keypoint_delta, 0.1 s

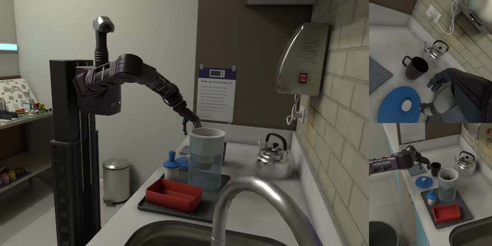R 44 336 1214, 0 100 0, 97 0 -25, 37, tips 13 15 105, 18 64 106, 3 64 105, -10 64 102, -23 66 92. Camera 1360, 1 23 97, 100 -4 0

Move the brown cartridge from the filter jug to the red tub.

R507453469495500501504500498t500500500i500501500m500500500r500500500l499499500
